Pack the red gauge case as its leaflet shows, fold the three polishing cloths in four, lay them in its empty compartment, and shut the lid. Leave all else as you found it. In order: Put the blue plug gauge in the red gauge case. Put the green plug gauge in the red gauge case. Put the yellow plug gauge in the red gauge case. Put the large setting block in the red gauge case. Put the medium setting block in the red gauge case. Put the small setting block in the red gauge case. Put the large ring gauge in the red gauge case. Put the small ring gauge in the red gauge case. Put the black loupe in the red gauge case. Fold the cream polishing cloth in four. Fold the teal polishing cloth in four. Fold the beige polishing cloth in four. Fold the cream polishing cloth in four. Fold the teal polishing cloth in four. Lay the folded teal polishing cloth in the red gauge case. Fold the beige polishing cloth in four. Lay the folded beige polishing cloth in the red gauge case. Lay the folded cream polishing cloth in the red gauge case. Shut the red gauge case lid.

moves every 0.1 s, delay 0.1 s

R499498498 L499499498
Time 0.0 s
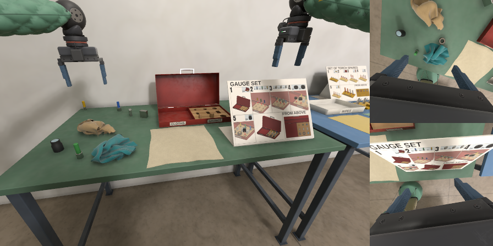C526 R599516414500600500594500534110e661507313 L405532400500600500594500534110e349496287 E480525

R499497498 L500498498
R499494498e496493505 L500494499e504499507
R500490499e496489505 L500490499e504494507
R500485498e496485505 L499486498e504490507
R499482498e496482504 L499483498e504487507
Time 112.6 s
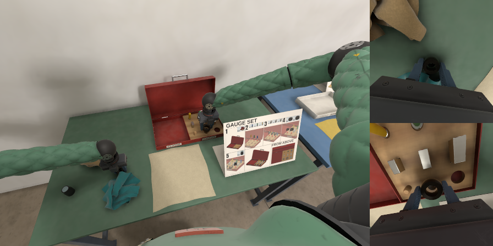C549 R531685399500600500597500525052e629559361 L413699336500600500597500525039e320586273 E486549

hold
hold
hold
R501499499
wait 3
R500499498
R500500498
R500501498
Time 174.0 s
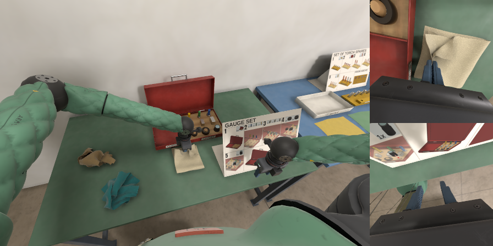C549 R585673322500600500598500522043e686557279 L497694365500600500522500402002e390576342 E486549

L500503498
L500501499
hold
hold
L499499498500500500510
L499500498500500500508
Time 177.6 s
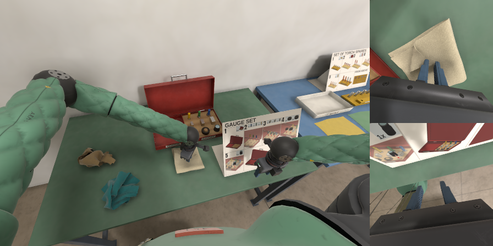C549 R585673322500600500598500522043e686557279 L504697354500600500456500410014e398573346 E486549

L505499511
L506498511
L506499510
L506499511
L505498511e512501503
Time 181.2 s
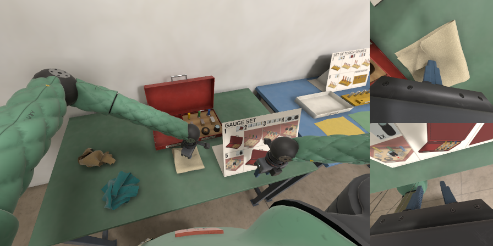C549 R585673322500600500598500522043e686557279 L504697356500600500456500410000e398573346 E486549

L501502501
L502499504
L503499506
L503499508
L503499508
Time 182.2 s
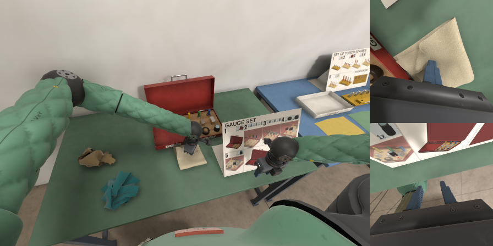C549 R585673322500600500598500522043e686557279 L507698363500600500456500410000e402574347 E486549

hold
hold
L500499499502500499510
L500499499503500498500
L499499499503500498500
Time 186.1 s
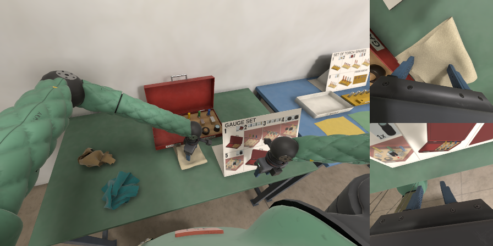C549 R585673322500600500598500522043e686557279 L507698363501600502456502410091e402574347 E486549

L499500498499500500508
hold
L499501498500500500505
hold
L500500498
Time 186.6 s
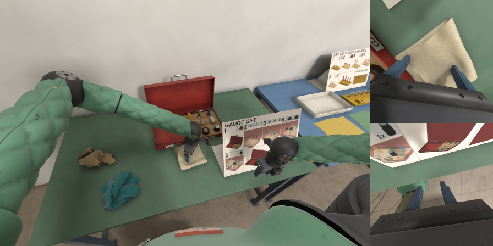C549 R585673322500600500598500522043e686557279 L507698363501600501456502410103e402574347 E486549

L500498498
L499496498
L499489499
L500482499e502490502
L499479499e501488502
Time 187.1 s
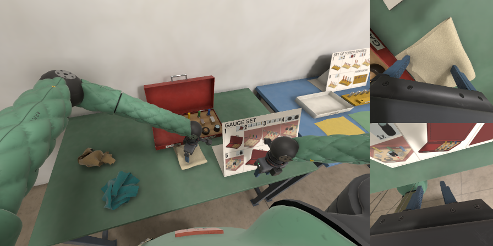C549 R585673322500600500598500522043e686556279 L507695363501600501456502410104e401571347 E486549

L499480499e502489502
L499481499
L499485498
L499491499
hold
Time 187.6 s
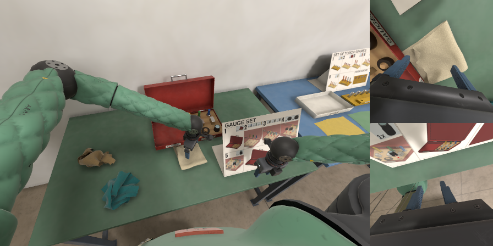C549 R585673322500600500598500522043e686557279 L507686363501600501456502410104e399566347 E486549

hold
hold
R497499499 L496496497500498500500
R493500500 L490494494500496500495
R488500501 L483491492500493500500
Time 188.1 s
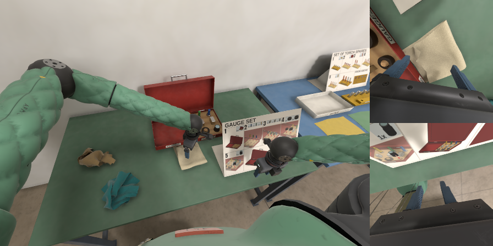C549 R583673322500600500597500522043e685557281 L505685362501600501458501409104e397565347 E486549

R484500503 L476489490499490500492
R480501504 L470486487499487500494e475491492
R477502505 L465484484500484500491
R476502505 L464483483500483501500
R476501504 L463483483499483501495
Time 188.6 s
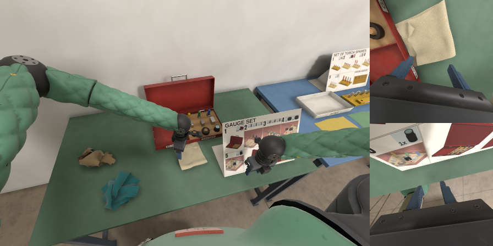C549 R573675325500600500598500522043e681561296 L490678355500600501482501402087e382560341 E486549

R475501503e485507536 L464483484499484500500
R476501503 L466486485499484500495
R475501503 L468489485500483500500e472494484
R475501500 L471493486500483500497
R475499498 L473496487499484501500
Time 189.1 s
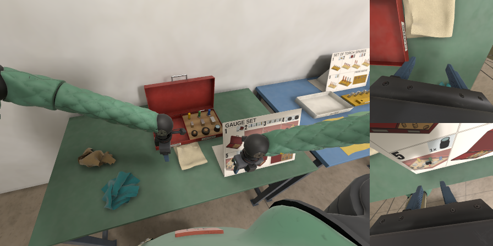C549 R561676327500600500598500522043e673566313 L473672348500600500514500401074e364556331 E486549

R474499497 L474498487499484501496
R474499497 L475499487500484500500
R474499497500501500497e477507532 L475500487500484500496
R474498497 L474500487500483500500
R474498497 L475500487500483500497e481503483
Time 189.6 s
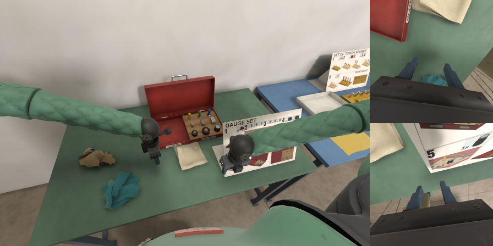C549 R547676326500600500598500521041e662571329 L459672341500600499543499410066e350558320 E486549

R474499496 L475500488500484500500
R474499496 L475499488500484500496
R474499497 L475500487500484500500
R474499497 L475500487500483501497
R474499497 L475499488500484501500e481503479
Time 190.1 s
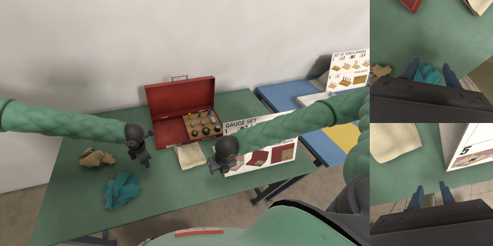C549 R534676325500600500598500521040e650577342 L446673335500600499569500428056e338560308 E486549

R474499497500500500497 L475499488500484500496e481500478
R474499497 L475500488500483500500
R474499497e470506523 L476500487500484500496
R474499496 L476500487500484500500
R474498497500501500500 L475500488501484500497
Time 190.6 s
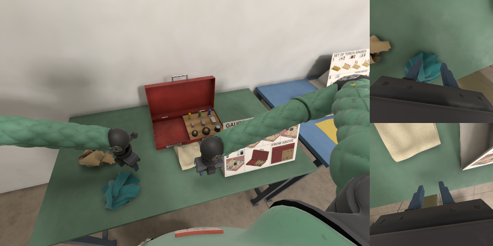C549 R520676324500600500598500521037e635581353 L434673329500600499587500452048e327560294 E486549

R474499497 L475500488500483500500
R474499497 L475499488500483500496
R474499497 L475499488500483500500e484500472
R474499497500500500497 L475500487500484501496e486500474
R475499497 L476500487500484501500e487500474
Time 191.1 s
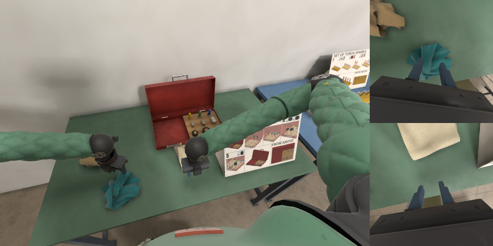C549 R506675323500600500598500520037e620586362 L420673323500600500598500481037e318561278 E486549

R475499497 L477499488500483500497e487500472
R475499497 L476499488500483500500
R475500497 L477501488500484500497
R473500498 L478503489500486500500
R469500500500501500500 L480505490500488501500
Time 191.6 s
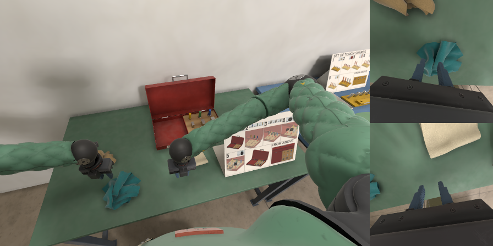C549 R492676322500600500598500520034e604591368 L408675318500600499599500511031e311562260 E486549

R465501503e462506512 L483509491500491501500
R463503504500502501500e461505511 L487513493500494500500
R464503505e463507508 L490515494
R468503504 L493514496e501503502
R476502503500501500500 L496511497
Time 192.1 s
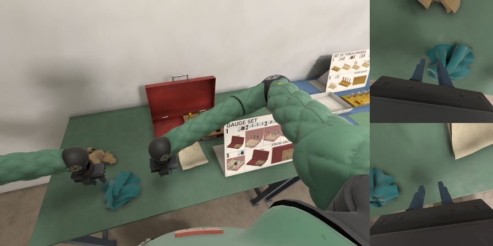C549 R473677324500600499598500518034e585594373 L401681314500600499598500520031e310564254 E486549

R486500502 L498506498
R494499500 L500502498
hold
hold
hold
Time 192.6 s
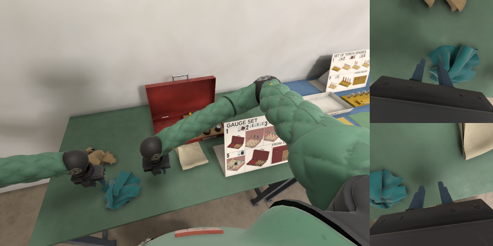C549 R469678325500600499599500517034e581595374 L400683314500600499598500520031e310565253 E486549

hold
hold
R502499500 L502498500
L503498500
R502499500
hold
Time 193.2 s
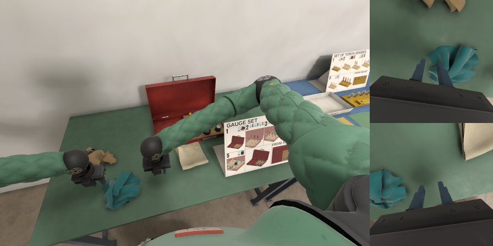C549 R469678325500600499599500517034e581595374 L400683314500600499598500520031e310565254 E486549

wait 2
R502499500 L502499500
B500501500
R503499501 L503498501 B499502500
R503499501 L503498501 B498503500
R504499501 L504499501 B498503500
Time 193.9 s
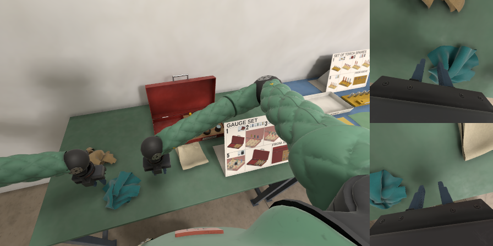C549 R470678326500600499599500517034e582595373 L401683315500600499598500520031e310565254 E486549

R505498502 L505499502 B498504500
R506499504 L505499504 B497505500
R506499505 L505499504 B496506500
R506499504 L506498504 B496506500
R507498504 L507498505 B496507500
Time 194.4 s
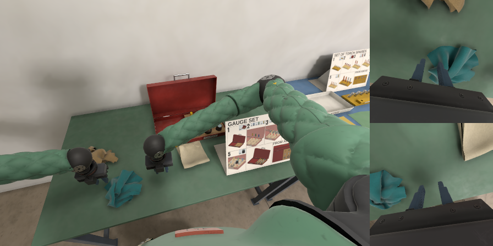C549 R472678328500600499599500517034e585594373 L402683317500600499598500520031e311566258 E486549

R508499506 L508499506 B495508500
R508499507 L508499506 B495508500
R508499506 L509498506 B495509500
R509499507 L510498508 B494510500
R510499507 L510499508 B494510500
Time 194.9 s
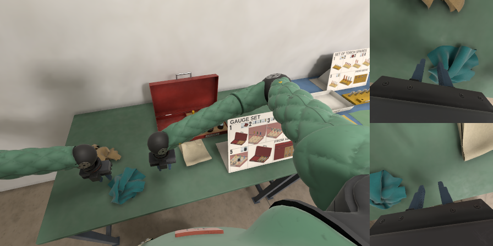C549 R475678332500600499599500517034e590592372 L406683321500600499598500520031e313567264 E486549

R510499507 L509499507e508500519 B494510500
R511499509 L511499509 B493512500
R511499509 L511498509 B493512500
R511499509 L511498509 B493512500
R511499510 L511499509 B492513500
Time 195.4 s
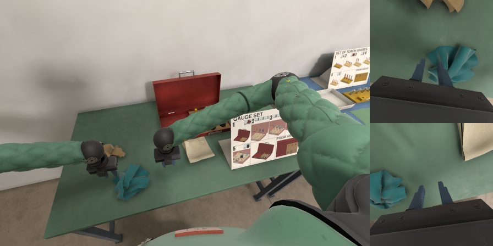C549 R480678337500600499599500517034e596589371 L411683326500600499598500520031e316567271 E486549

R512499510 L512499510 B492513500
R512498510 L512498510 B492513500
R513499511 L513498511 B492514500
R513499511 L512499511 B492514500
R513499511 L512499511 B491514500
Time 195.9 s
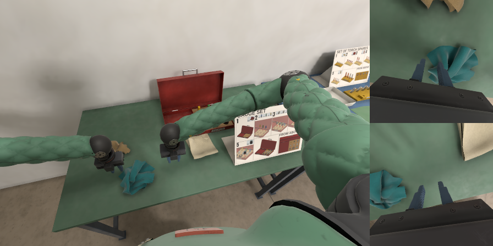C549 R486678343500600499599500517034e604587369 L417683332500600499598500520031e319569279 E486549

R513499511 L513498511e511501520 B491515500
R513499511 L514498511e512501521 B491515500
R513499512 L513498512e512501520 B491515500
R513499511 L513499511 B491515500
R513499511 L513499511 B491515499
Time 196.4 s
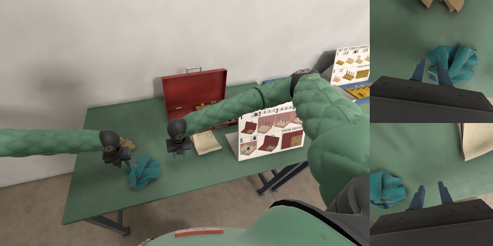C549 R493678349500600499599500517034e611584366 L423683338500600499598500520031e324569288 E486549

R513499511 L514499511 B491515499
R514498512 L513498512 B491515500
R513498512 L513499512 B491515500
R512499511e508493498 L513499511 B491515500
R513499511 L513498511 B491515500
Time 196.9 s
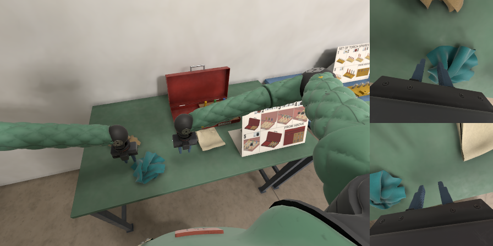C549 R499678356500600499599500517034e617581364 L430684345500600499598500520031e329571295 E486549

R512499511 L512498511 B492514500
R512499511 L512499511e513500517 B492514500
R512499510 L512499510 B491514500
R511498510 L511499510 B491514500
R511498509 L511499509 B492513500
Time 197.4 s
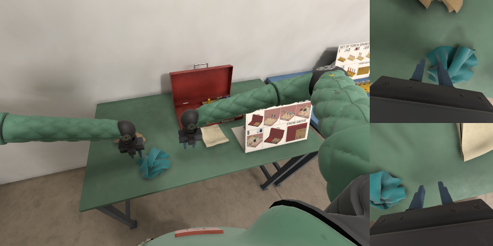C549 R506678362500600499599500517034e623578361 L436684351500600499598500520031e335571302 E486549

R510498510 L510498509 B493513500
R510499510 L510499510 B493512500
R509499509 L510499509 B493512500
R510499508 L510499509 B493512500
R509498508 L509498508 B493511500
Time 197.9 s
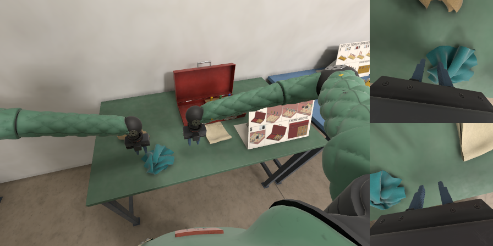C549 R511678368500600499599500517034e628576358 L442684356500600499598500520031e340573307 E486549

R508498507 L508499506 B493510500
R508499506 L508499506 B494510500
R507499506 L507499506e510501510 B495509500
R506499507 L506499507 B495509500
R506499506 L506499506 B495508500
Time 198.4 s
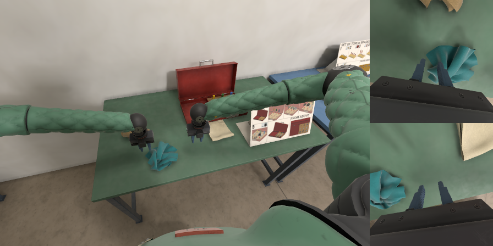C549 R515678372500600499599500517034e631575357 L446684361500600499598500520031e344573312 E486549

R506498504 L505499504 B496507500
R505498503 L505498504 B496506500
R504499503 L505498504 B496506500
R503499503 L504499503 B497505500
R503498502 L503499502 B498505500
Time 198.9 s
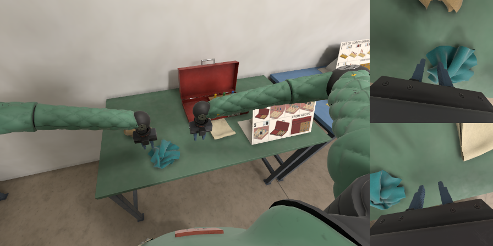C549 R518678375500600499599500517034e633575356 L449683364500600499598500520031e347574314 E486549

R502498502 L502499502 B498504500
R502499501 L501499501 B498503500
R501499500 L501499500
R501499499 B499501500
hold
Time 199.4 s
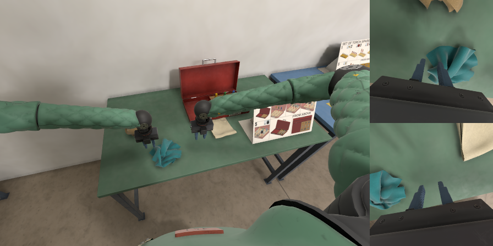C549 R520678376500600499599500517034e634574355 L451684365500600499598500520031e348574315 E486549

hold
R499498499
hold
hold
hold
L499503498
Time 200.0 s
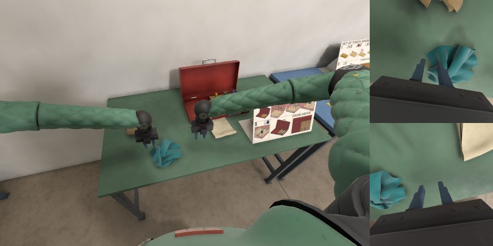C549 R520678376500600499599500517034e634574355 L450684365500600499598500520031e348574315 E486549

L498508497501500499500
L496515496501500498500
L495519497501500497500
L496519497
L498517497e505510502
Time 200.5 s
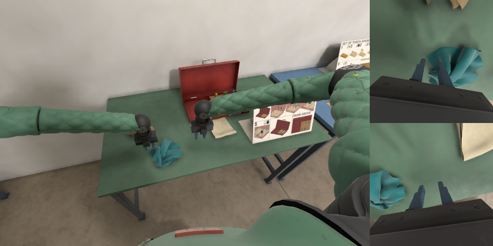C549 R519678376500600499599500517034e634574355 L449691364503600500598497520031e347580313 E486549

L500514498
L500512499
L499510499
L499506499
L499504498
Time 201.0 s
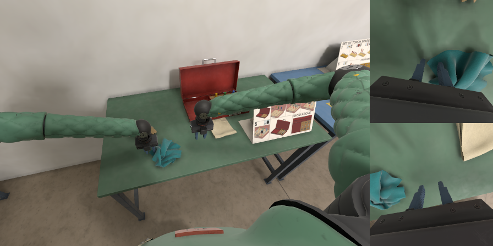C549 R520678376500600499599500517034e634574355 L449698364503600500598497520031e348583313 E486549

hold
L499501498
hold
hold
L499501499500499500494
hold
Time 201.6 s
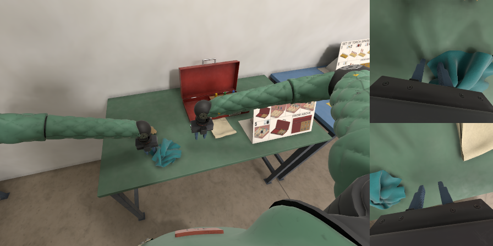C549 R520678376500600499599500517034e634574355 L449699364503600501598497520031e348583313 E486549

L499501498500500500500
hold
L499501498500500500492
hold
hold
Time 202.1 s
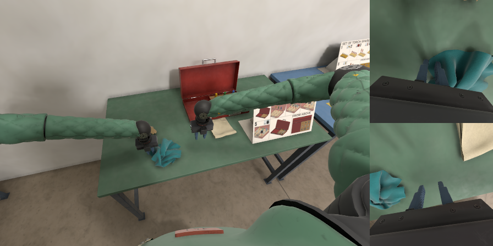C549 R519678376500600499599500517034e634574355 L449699364504600501598496521017e348584313 E486549

hold
L499501498500500501494
hold
hold
hold
L498501498500500500495
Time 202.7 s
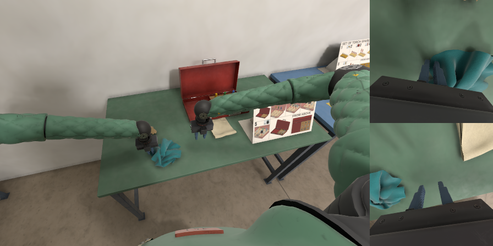C549 R519678376500600499599500517034e634574355 L449699364503600501598496521011e348584313 E486549

hold
L499501499500500500497
hold
hold
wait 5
R499498499500502500500
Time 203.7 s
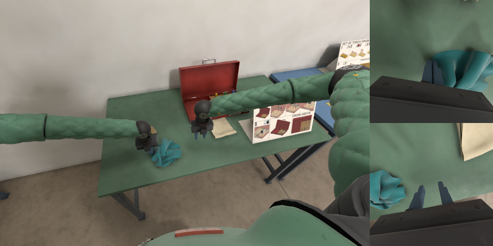C549 R519678376500600499599500517034e634574355 L449699364504600501598496521002e348584313 E486549

R498499499500505500500 L499500498500501500500
R498499499500509500500 L498500498500502501500
R497499499500512500500 L498499499500503501500
R496499499501516500500 L498498499500503501500
R496499498501518500500 L497497499500503501500
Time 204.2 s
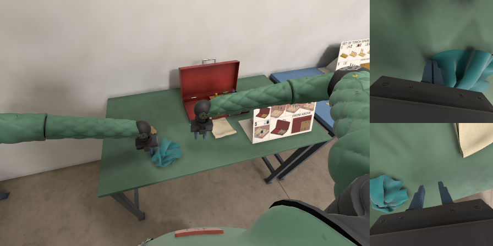C549 R519678376500600499600500502034e634576355 L448699364503600500598497518002e348583313 E486549

R496499498500518500500 L497496499500503501500
R496499498500519500500 L497496499500504500500
R495499499500519500500 L498497498500504500500
R495499499501519500500 L498496498500504501500
R496500499501519500500e492505504 L498496499500504501500
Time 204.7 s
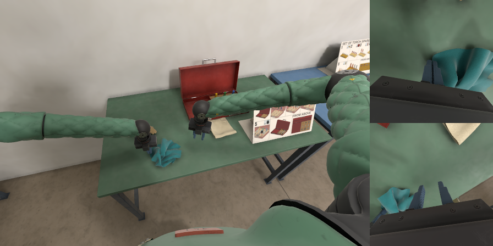C549 R517679376500600499594500467034e633579355 L447698364502600500599498511002e348581313 E486549

R496500499500519500500 L498496499500503501500
R496499499500519500500 L498497499500503501500
R496499498500519500500 L498496499500504501500
R495499499500519500500 L497496499500504500500e503496504
R494500499500519500500 L497496499500505500500
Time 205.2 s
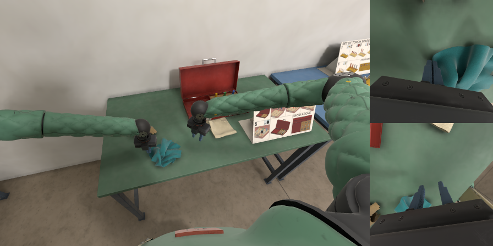C549 R515679376500600500577500436034e632582355 L447696364500600500600500505002e348579314 E486549

R494500498501518499500 L496496499500506501500
R494500498501519499500 L496496499500506501500
R493500498500519500500 L496496499500507500500
R493500498500519500500 L496496499500507500500
R493500498500518500500e491506504 L496495499500507500500
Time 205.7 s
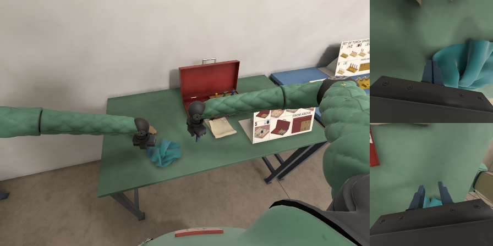C549 R512680376500600500549500413034e630585355 L445695364500600500600500493002e347576314 E486549

R492500498500519500500e490505505 L496495499501508500500
R492500499501519500500 L496496499501508500500
R493501499501519500500 L496496499500507500500
R493501499500519500500 L496495499500507500500
R493500498500518500500 L496496499500507500500
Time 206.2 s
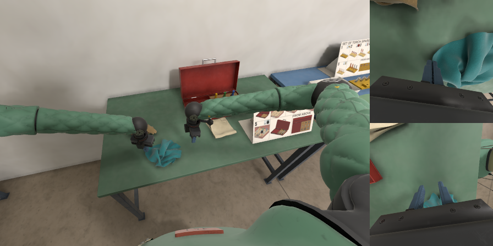C549 R508681376500600500516500401034e627589356 L443693365500600500598500480002e346574313 E486549

R493500498500519500500 L496496499500508500500
R493500498500519500500 L496496499500508500500
R492500499500519500500 L497496498500507500500
R492500498500518500500 L497496498500506500500
R492501498500518500500 L497496499500506500500e502496503
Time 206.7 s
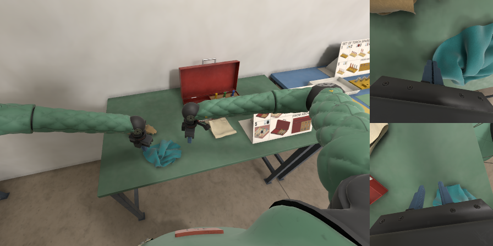C549 R505682376500600499480499402034e625593356 L441691364500600500594500467002e345572313 E486549

R492501498501519500500 L497496499500505500500
R491502497500519500500e489509503 L498497499500504500500
R491502497500519500500e489508503 L498497499500503500500
R491501498500519500500e490509502 L498497500500503500500
R492502498500519501500e491510501 L498497499500503500500
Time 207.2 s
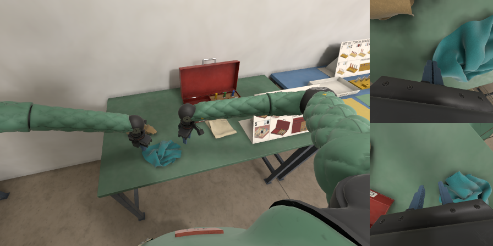C549 R500683375499600499447499415034e621598356 L440690365500600500591500460002e345570313 E486549

R491502498500518501500 L498498499500503500500
R491502497500519500497 L498497499500503500500
R491502497500519500500 L499497499500503500500
R491502498500518501500 L499497499500503500500
R491502497500519501500 L498497499500503500500
